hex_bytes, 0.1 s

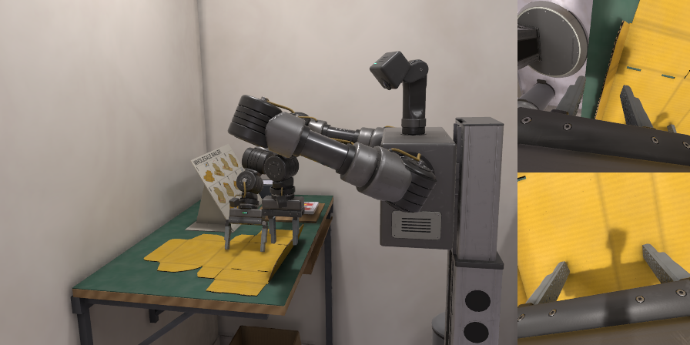R -67 535 1474, -11 92 -37, -96 0 29, 109. L 53 453 1299, 0 100 0, -95 0 30, 52. Base. Camera 553, -1 20 98, 100 4 0

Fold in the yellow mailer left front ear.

80080080080080080000489177E8877EF7FD804E3D800800800
